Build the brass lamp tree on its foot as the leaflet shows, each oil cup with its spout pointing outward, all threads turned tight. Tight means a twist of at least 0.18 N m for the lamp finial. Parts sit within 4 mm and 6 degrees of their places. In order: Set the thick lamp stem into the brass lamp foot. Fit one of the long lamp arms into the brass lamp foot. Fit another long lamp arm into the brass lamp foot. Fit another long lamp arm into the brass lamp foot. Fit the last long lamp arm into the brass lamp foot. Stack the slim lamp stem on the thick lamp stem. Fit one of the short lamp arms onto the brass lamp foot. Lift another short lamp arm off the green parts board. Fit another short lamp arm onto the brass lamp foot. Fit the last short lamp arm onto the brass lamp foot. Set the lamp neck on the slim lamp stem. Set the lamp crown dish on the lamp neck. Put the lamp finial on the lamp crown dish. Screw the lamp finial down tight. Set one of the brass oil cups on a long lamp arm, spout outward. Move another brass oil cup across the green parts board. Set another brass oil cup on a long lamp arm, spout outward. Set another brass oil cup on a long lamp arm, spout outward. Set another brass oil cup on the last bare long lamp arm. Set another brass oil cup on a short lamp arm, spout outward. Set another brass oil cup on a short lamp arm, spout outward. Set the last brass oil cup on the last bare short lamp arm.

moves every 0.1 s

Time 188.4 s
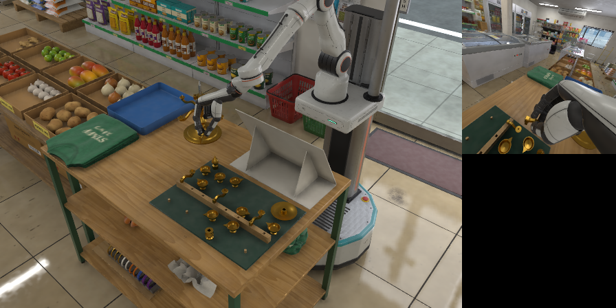C537 R469747616479593469412496548002t521555676i533578677m509578677r486560580l469560573e582639680

R495479559501490500500
R494479560501491499500
R494480557501491500500
R495483549501492500500
R497485540501494500500
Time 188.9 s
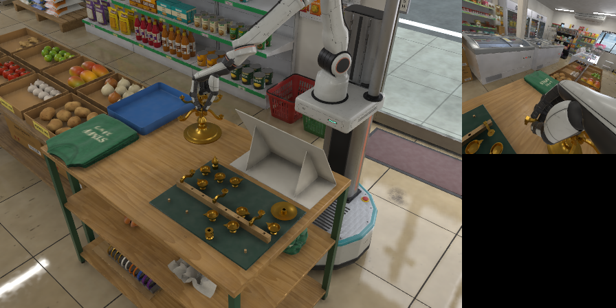C537 R467737645486593467405497532002t521555676i533578677m509578677r486560580l469560573e592632697

R497487536501495500500
R497487533501495500500
R497488532501495500500
R497489531501495500500
R498490531500495500500
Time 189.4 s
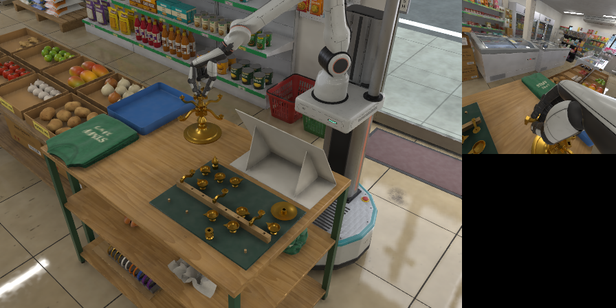C537 R465731663489594466403497522002t521555676i533578677m509578677r486560580l469560573e597630702

R498489531500494500500
R497488533501494500500
R497487534501494500500
R496486538500493500500
R496485546500492500500
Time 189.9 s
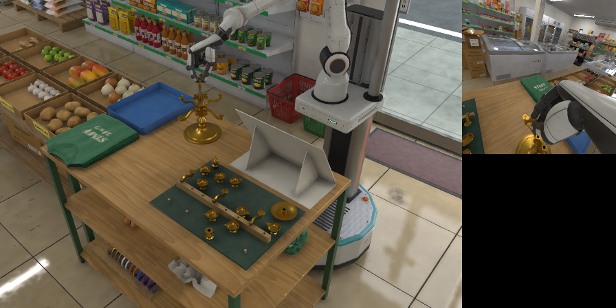C537 R464725682493594465401497510002t521555676i533578677m509578677r486560580l469560573e598630706

R495486549501492500500
R496489546501493500500
R497496538501494500500
R497502532501496500500
R498510525501497500500
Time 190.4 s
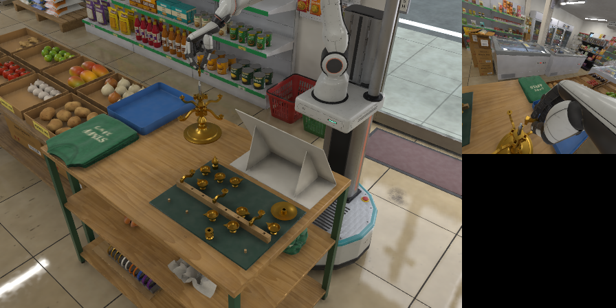C537 R462722704497594466400497499002t521555676i533578677m509578677r486560580l469560573e593631710

R499518516
R499525509500499500500
R500530502500499500500
R501530497
R502526494
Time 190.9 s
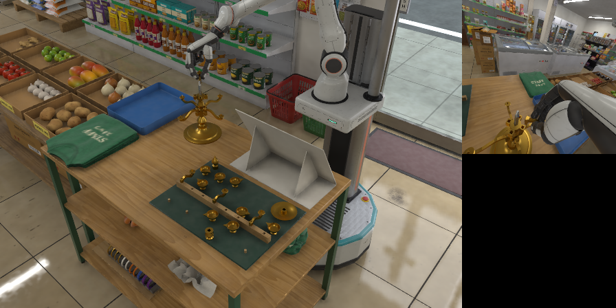C537 R461737707499594465400497497002t521555676i533578677m509578677r486560580l469560573e586633712

R501516495501500501500t503523491i498489496m499489494r500502499
R502507497
hold
hold
hold
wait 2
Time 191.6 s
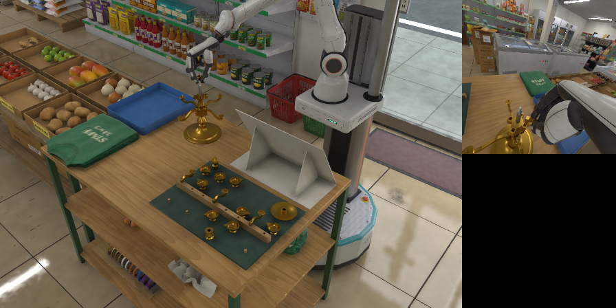C537 R461740706498594466400497497002t522555676i533578677m508578677r486561579l469560573e585634712

R501500498499499500500
hold
R501499499500500500500
hold
hold
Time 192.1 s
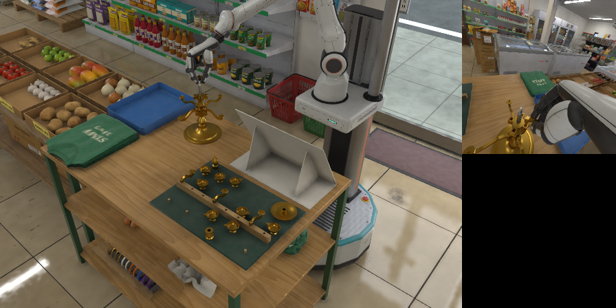C537 R462740705498594466400497496002t522555676i533578677m508578677r486561579l469560573e585634712

R501500500
R501501501499501500500
R502503501
R502503500
R501503500
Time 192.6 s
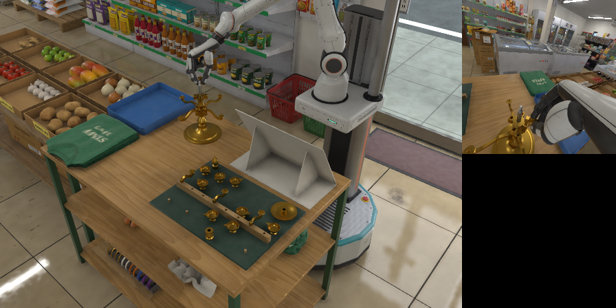C537 R462742705498594465400497497002t522555676i533578677m508578677r486561579l469560573e584634713

R500502500
R501502500
R501502500
R501502500
R501501500
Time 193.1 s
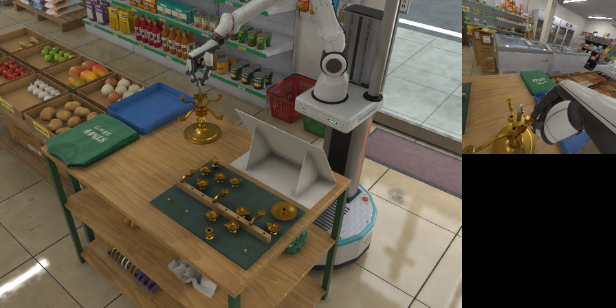C537 R462743705498593465400497497002t522555676i534578677m508578677r486561579l469560573e583634713

hold
R501500499
hold
hold
R501499500
R501500500501500499500
